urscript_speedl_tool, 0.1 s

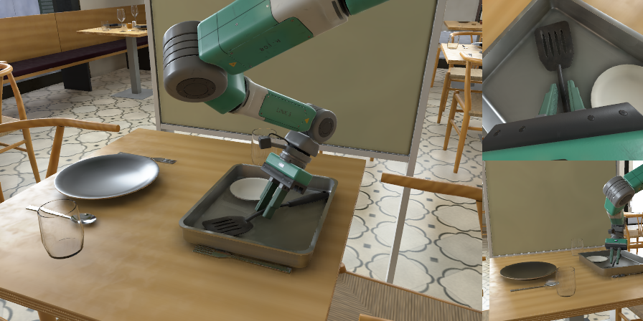R 52 474 787, -48 82 -29, -52 0 85, 20. Base. Camera 497, 0 41 91, 100 0 0

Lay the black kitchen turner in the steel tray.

speedl(in_tool([0.049, 0.002, -0.070, 0.00, 0.00, 0.00]), a=5)
rq_move(208)
set_base([0.000, 0.000, 0.00])
